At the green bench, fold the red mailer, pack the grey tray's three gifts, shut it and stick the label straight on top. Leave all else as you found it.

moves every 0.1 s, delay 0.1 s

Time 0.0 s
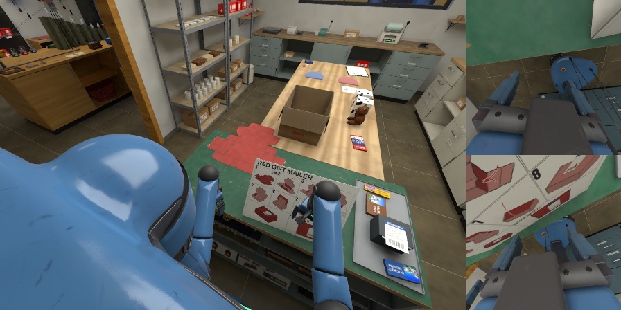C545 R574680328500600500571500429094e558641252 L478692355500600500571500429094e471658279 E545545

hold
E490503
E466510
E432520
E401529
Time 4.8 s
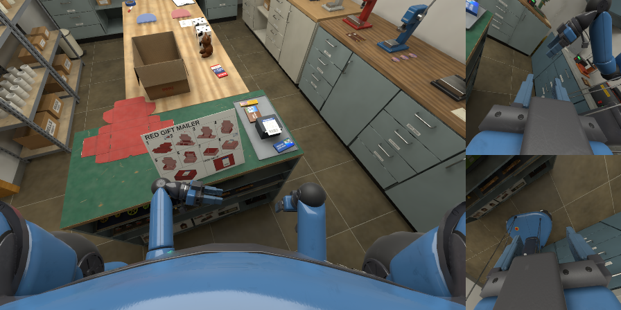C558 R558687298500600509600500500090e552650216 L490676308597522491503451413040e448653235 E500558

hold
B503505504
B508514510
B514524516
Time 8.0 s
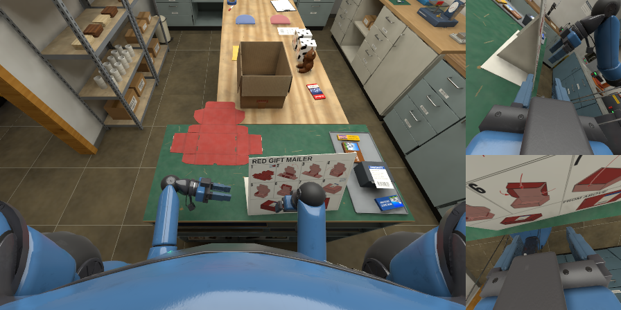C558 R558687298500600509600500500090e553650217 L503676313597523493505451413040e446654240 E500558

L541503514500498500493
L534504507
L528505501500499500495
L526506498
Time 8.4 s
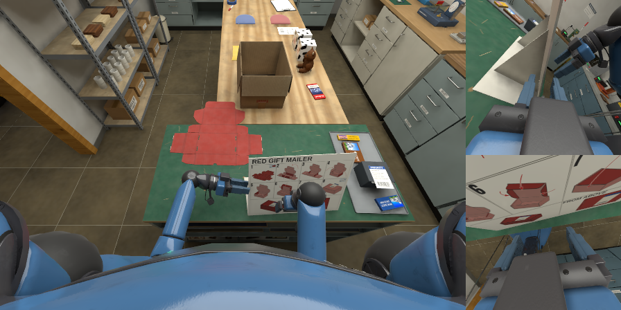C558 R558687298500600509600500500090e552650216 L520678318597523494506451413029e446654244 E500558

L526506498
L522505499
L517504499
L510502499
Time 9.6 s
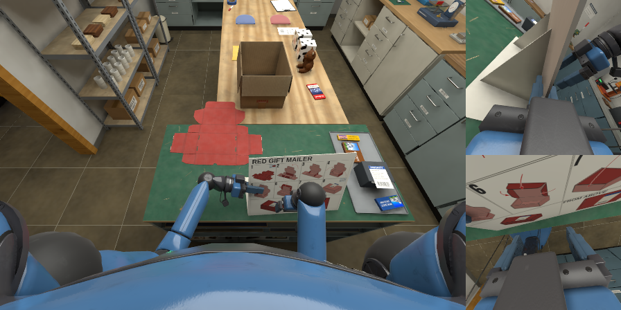C558 R558687298500600509600500500090e552650217 L532680317597522493505451413007e448654247 E500558

L500490500
L500482500
L499476500
L492477503501498497500
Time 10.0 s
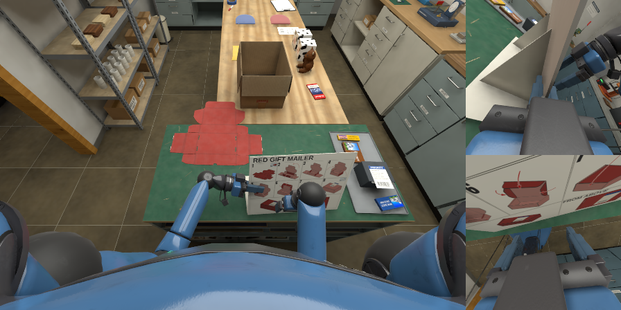C558 R558687298500600509600500500090e552650217 L532675317597524494507451413007e447654246 E500558

L484483507501496497500
L476490510500494498500
L469496513500492498500
L466499514500491498500
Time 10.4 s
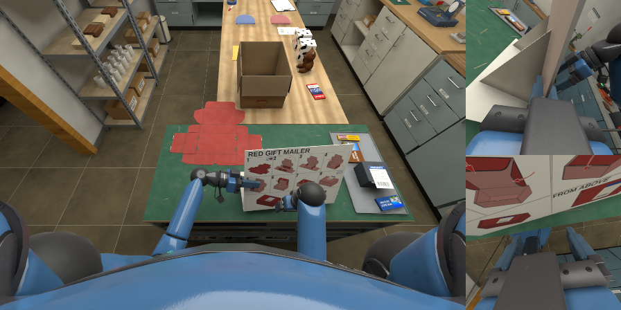C558 R558687298500600509600500500090e552650217 L523669321597524501513451414007e446654242 E500558

R498500501 L466500514500491498500
R492502509502500500500 L466500514501491499500
R485504519504500500500 L466499514501491499500
R478505528505500500500 L467499514500491498500
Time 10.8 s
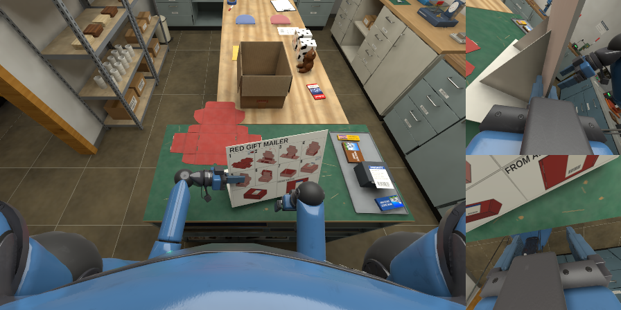C558 R555687301500599511600500500090e554650219 L508669327596524515525452416007e446654239 E500558

R472507533506500500500 L466500515500490498500
R470507535507500500500 L465500515501490499500
R470507535507500500500 L466499514501491499500
R470507535507500501500 L466499514501492498500
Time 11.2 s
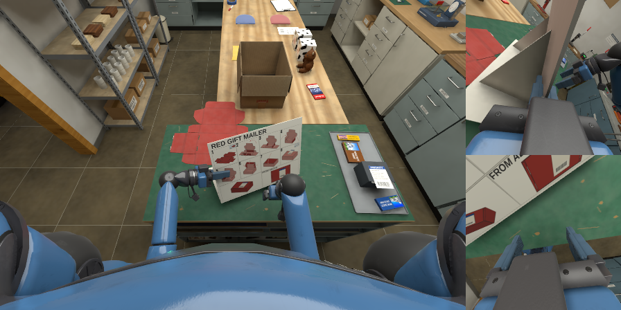C558 R543690316501598520600499500090e557653230 L492670334593524529537451421007e447654237 E500558

R471506536507501501500 L465499515501491498500
R471506536507501500500 L465499515501491499500
R471507535507500500500 L466499514501491499500
R471507535507500501500 L465500514501491498500
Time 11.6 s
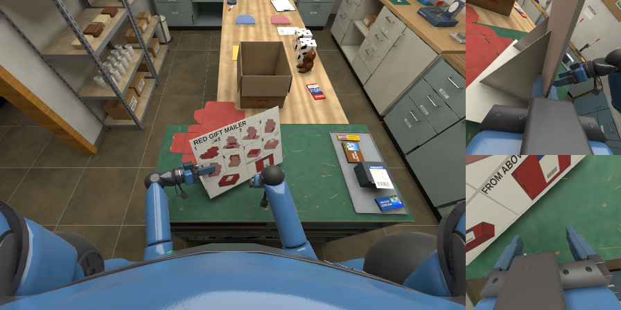C558 R530694332501596529600499499090e555654242 L477670340588524541547451427007e448654239 E500558

R471506535508500500500 L465500514501491498500
R470506535508500500500 L465499514501491499500
R470507535507500500500 L465499514501490499500
R471507535507500500500 L465499514501490499500
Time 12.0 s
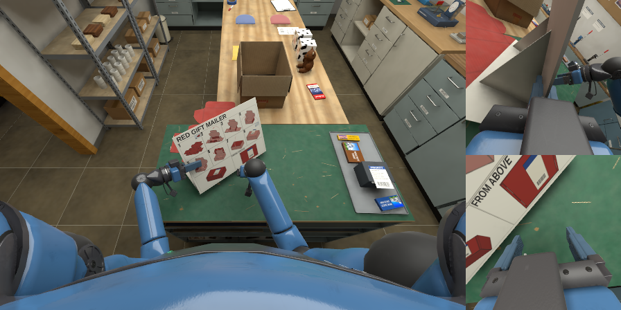C558 R517697347501592539600500499090e549653254 L461670346581524553557451434007e447654243 E500558

R471506535507500501500 L465499514501491499500
R472506535507500501500 L465499514501492499500
R472506535507500500500 L465499514501491499500
R471506535507500500500 L465498514502491499500
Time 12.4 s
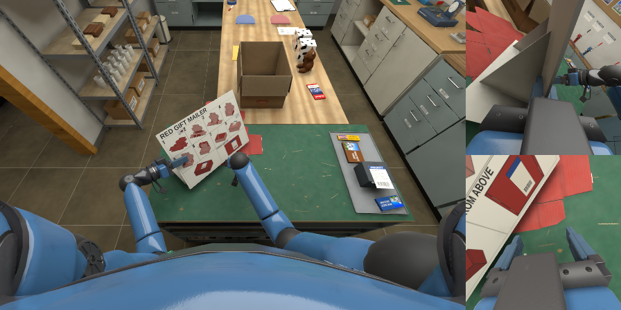C558 R504700363501588548600500498090e541650266 L445670353573524564566451443007e444654247 E500558

R471506535507500500500 L465499513502491499500
R471506535507500500500 L465499513501491499500
R473506534507500500500 L467499512501491499500
R476505529506500500500 L474499510501493499500
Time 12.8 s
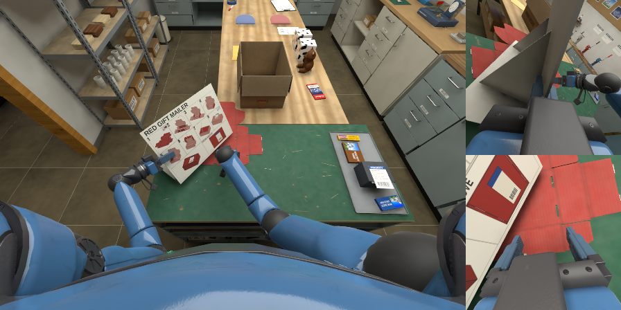C558 R491703379501582557600500498090e531643280 L430671359563524574573451453007e440653252 E500558

R482503522505500500500 L483499506501496499500
R491501512 L492498502
L499498500502499500500
R501499500
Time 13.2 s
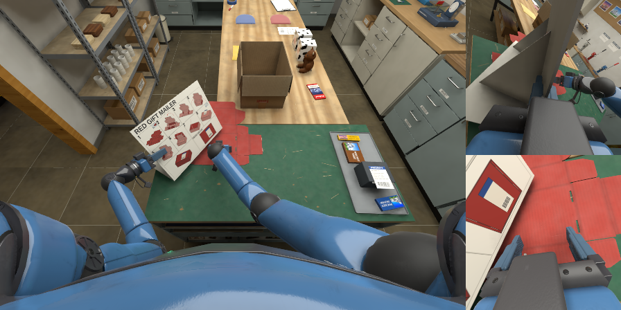C558 R484705387502579561600499498090e526638286 L423671361559524577576451457007e439653253 E500558

L501498498502500499500
hold
R500501500 L500498500502500499500
R501504500
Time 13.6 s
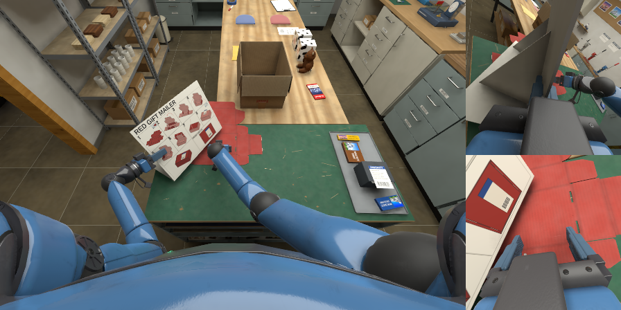C558 R484705387502579562600500498090e526638286 L423671361559523577576451457007e439653253 E500558

R502508500
R502512500
R502513500500501501500
R502512501
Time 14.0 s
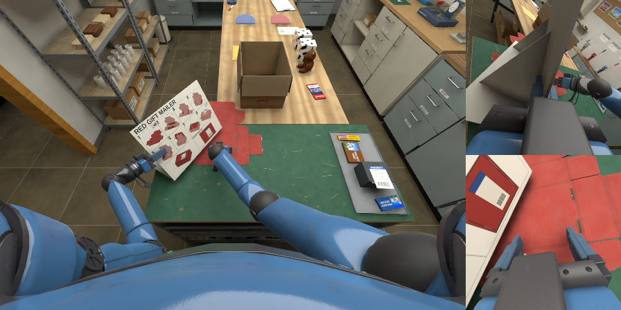C558 R485709387502579561600500498090e525637288 L423671361559523578576451457007e439653253 E500558

R502509500
R502509493
R502509485498500500500
R502509472
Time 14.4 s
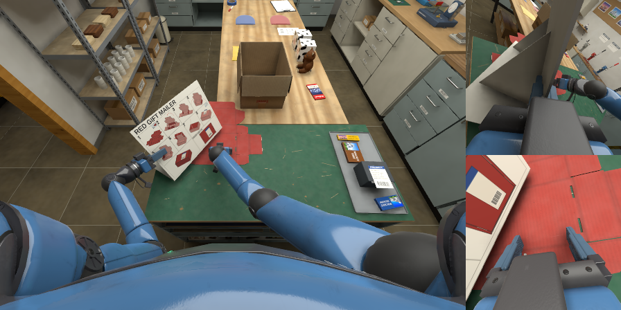C558 R485710387502578563600500497090e526638287 L423670361559523578576451457007e439653254 E500558

R503509461496500500500
R505509456495500500500
R507509456495501500500
R511508461496500500500
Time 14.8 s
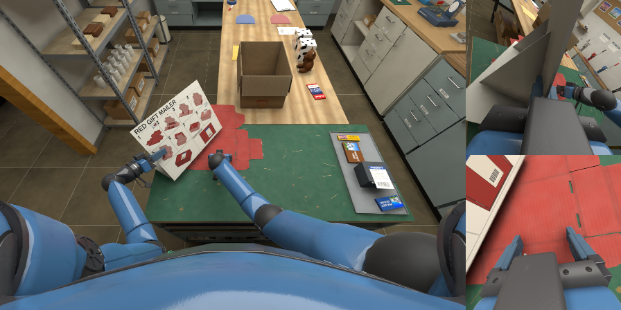C558 R485710372502580560600500497090e532646273 L423671361559523578576451457007e439653253 E500558

R517508466496500500500
R524508471
R529508475497500500500
R535508477496500500500
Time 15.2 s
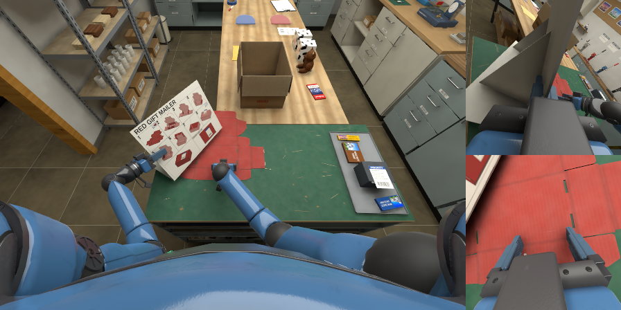C558 R493710360501581558600500498090e541651262 L424671361559523578576451457007e439653253 E500558

R539508480496500500500
R539508481496500500500
R540508482496501500500
R541508482496501500500
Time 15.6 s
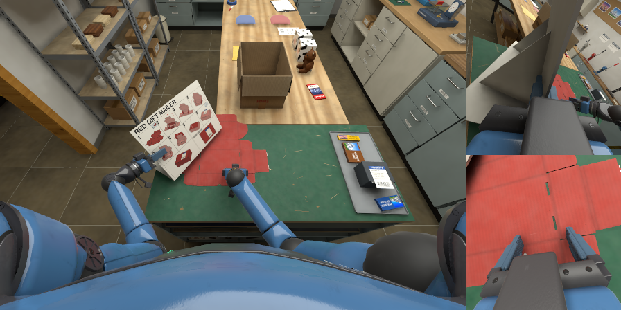C558 R507710353500583556600500499090e550653252 L424670361559523578576451457007e439653254 E500558

R540508482496500499500
R540508482496500500500
R541508482496500500500
R540508482
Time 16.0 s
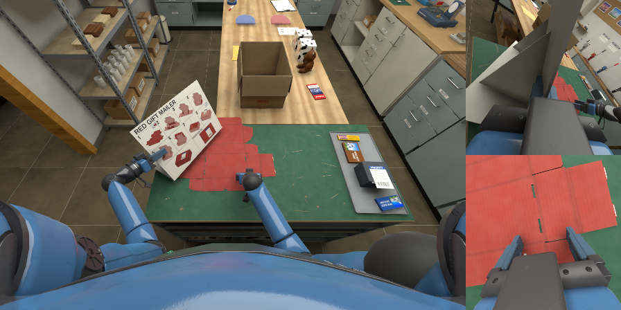C558 R524711347500585553600500499090e556654241 L424671361559523578576451457007e439653253 E500558

R540508482496500500500
R540508483
R539507482496500499500
R540507482496500497500
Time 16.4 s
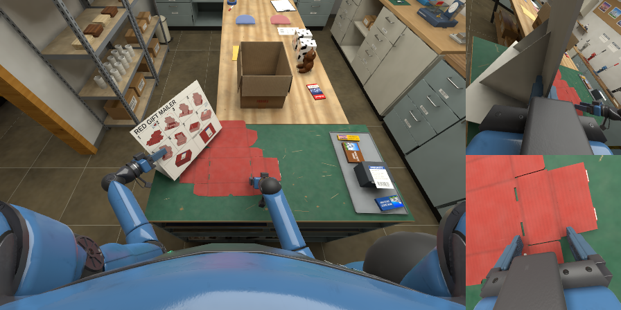C558 R539711341499586551600502499089e557653232 L424671361559523578576451457007e439653253 E500558

R541507482496500498500
R541507481496500498500
R540507482
R540507482496500498500
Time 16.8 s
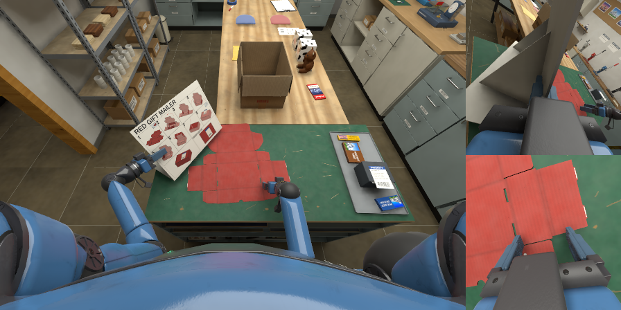C558 R555711334498587549600502500090e554652225 L424671361559523578576451457007e439653253 E500558

R541507482 L501500500
R540507481496500498500 L502505500
R539507481496500498500 L502510500
R530507486496500498500 L503515500
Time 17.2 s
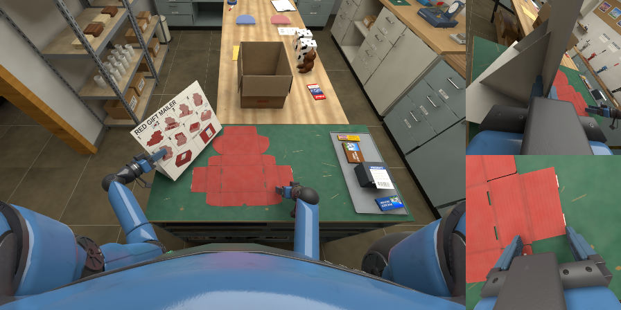C558 R571711328498588547600502501088e549652225 L424673361559523578576451457007e440653253 E500558

R520504489 L502517500
R513491492 L502515499
R503475496500500500485 L502511500498500503523
R486463501500500500500
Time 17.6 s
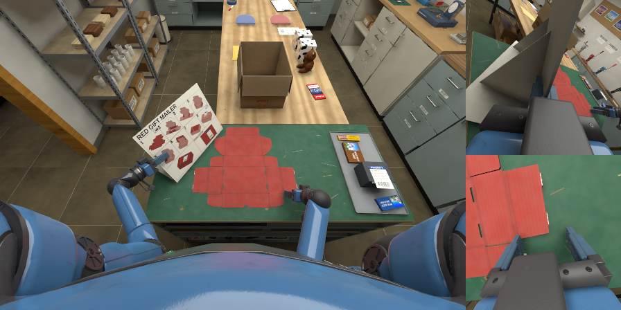C558 R578708325500590544600500500090e547652225 L424679361559520578575451456008e438653254 E500558

R469459503499500500466 L498502498
R461459504 L490499490
R460461504499500500470 L483495479
R464467504499500500500 L477492469
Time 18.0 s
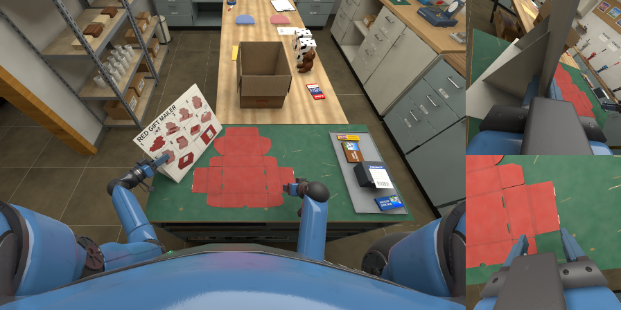C558 R564691326500590543600500500053e551651223 L421679358559522578576452456030e438653252 E500558

R473474503 L477490464498500501500
R485486501 L493494468493498506500
L512500475488496512506
L528504480483494516500
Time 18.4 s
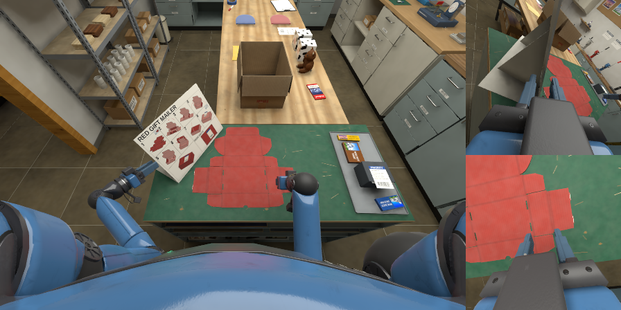C558 R555682327500590543600500500045e555652225 L415677344555532577580454462030e445654245 E500558

L537507482480493519509
L539507483479493520500
R500499500 L537506482479493520513
L534506482480493519500
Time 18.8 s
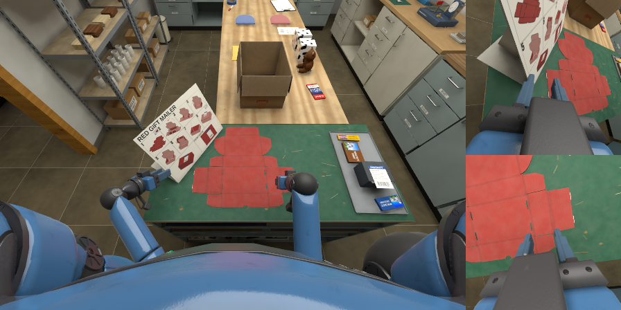C558 R554682327500590543600500500045e554652225 L430679336533567566594471483043e454652229 E500558

L532505483481493518500
L528504485483494516500
L524503487486495514500
L516502492491497509500
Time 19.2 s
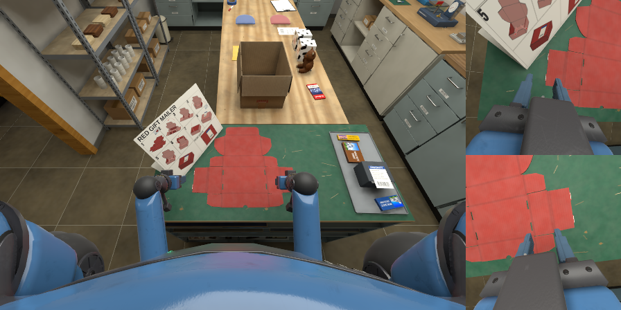C558 R555681327500590543600500500045e554652226 L444681329506588547600495498043e447652225 E500558

hold
R500500500 L501500499499500500500
hold
L499500500
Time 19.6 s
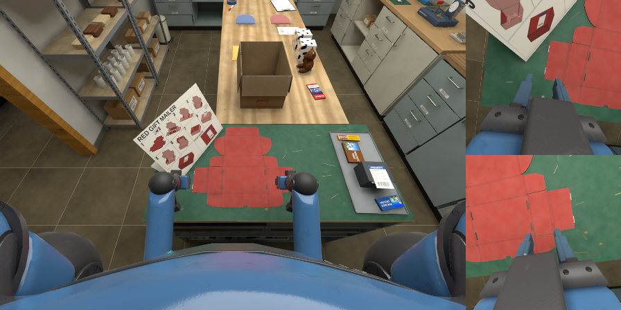C558 R554682327500590543600500500045e554652225 L447681327500591542600500500043e446652226 E500558

hold
R500501505499501500500 L503501504
R502505518497500501500 L511504513498500499500
R503509532495499502500 L519507524496500499500
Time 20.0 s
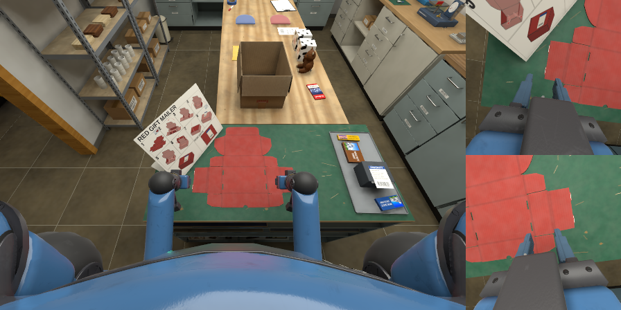C558 R555682329500591542600500500045e554653231 L448682329500591542600500500043e446653230 E500558

R503512544493500502500 L526510535495500499500
R503515552492500502500 L531511541494500498500
R504516554492499502500 L533511542493500498500
R504518550493499502500 L532512541494500498500
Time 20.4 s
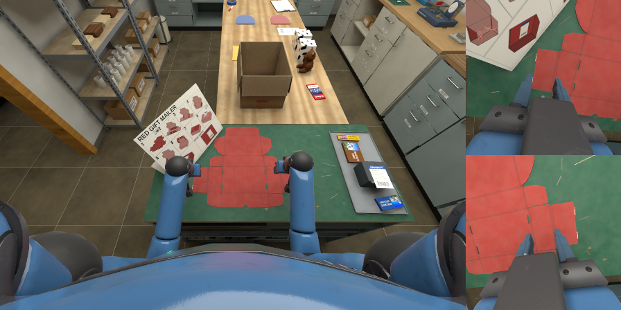C558 R556688349496595532600504500045e555653256 L460686344502594534600498500043e448653251 E500558

R503526542494500503500 L530513539494500497500
R502533532494500503500 L525517536494500497500
R501532520496500502500 L515526531495500497500
R500528512498500501500 L507532526496501497500
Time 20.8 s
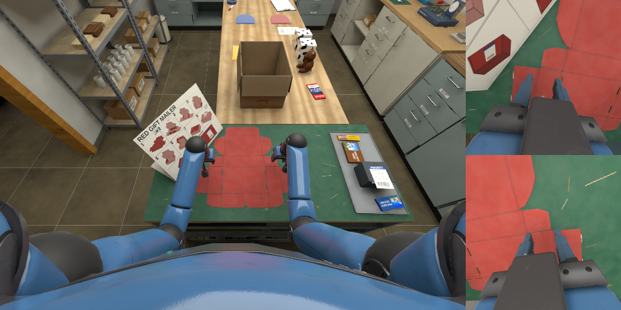C558 R557700366492597522600508500045e556648274 L472694361505597525600495501043e452649271 E500558

R499523505500500501500 L502530517497501497500
R498517501 L499525509
R498513499 L499521503
R499509498 L500516500
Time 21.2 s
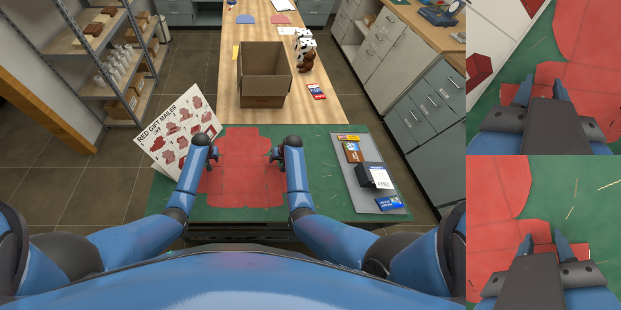C558 R557710368491597521600509500045e556647276 L473707368508598521600492500043e453647277 E500558

R500504499500500500500 L501512499
L500509500
L500505500
hold
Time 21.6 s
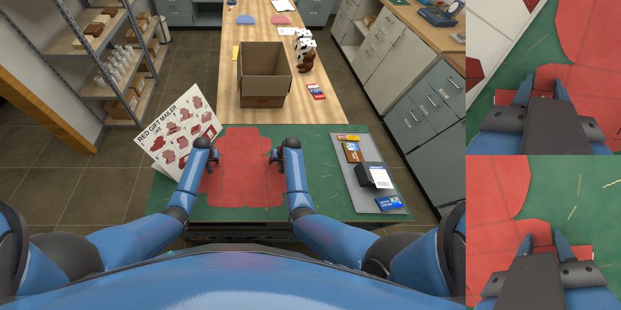C558 R557712368491597521600509500044e556647277 L473712368508597521600492500043e453647278 E500558

hold
R497501500 L504500500
R494501501 L508500501
R493501501 L509501501
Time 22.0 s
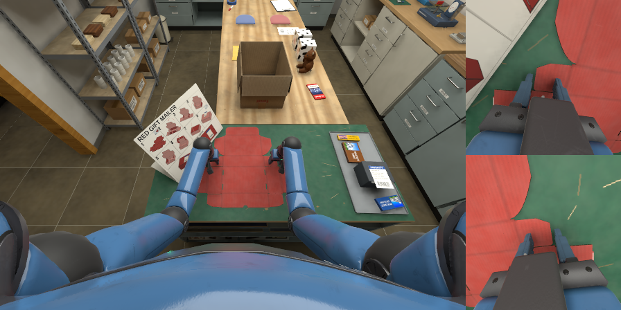C558 R556712368492597521600508500045e556647277 L475712368508597521600492500043e454647278 E500558

R493501501 L509500501
R493499501 L508498501
R493495501 L507494501500500498500
R493490501 L508489501
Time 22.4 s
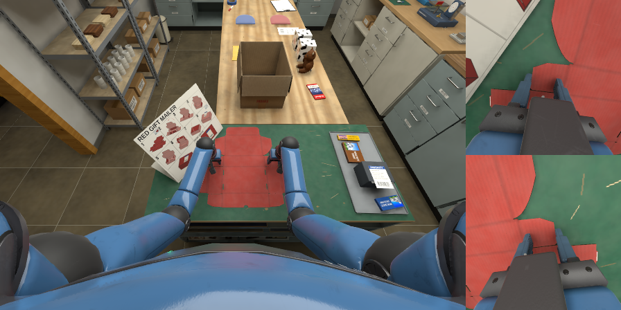C558 R555711369493598521600507500048e556647277 L476711368506598521600493500047e454647278 E500558

R492487499 L509486500
R489485499500500503506 L511484500500500497507
R487485499500500505490 L513483500500500495490
R482482500500500511500 L518480501500500489500
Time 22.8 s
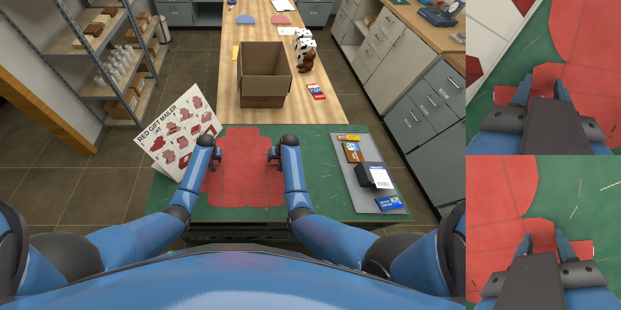C558 R554705369493597521600507500048e555648277 L477705369506598521600493500047e455646279 E500558

R477480500499500516500 L523480501500500484500
R468485499499499520500 L531484501500500480500
R461495499499499523475 L538493501500500477500
R461509500499500521500 L540508501499500479477
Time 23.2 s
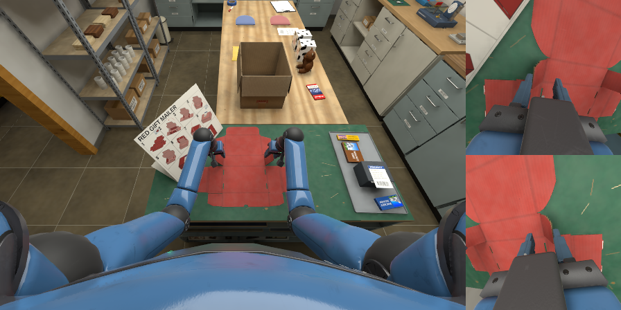C558 R544694371472594522596528501032e556647280 L487694370528594522596472500037e454647281 E500558

R466522500498500517500 L535522501499500483500
R474526501499500511500 L527530501499500490500
R482522501 L520524501
R490520498 L510520498
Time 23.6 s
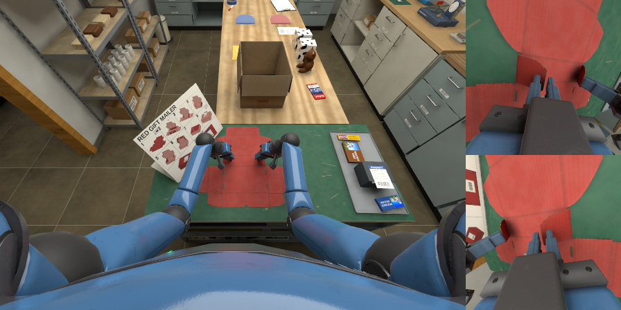C558 R530703368454587520588547500015e555647276 L500703368545587520589454501015e455646278 E500558

R496516498 L503516497
R500511498 L500511498
L499506500
R502505500 L498504501
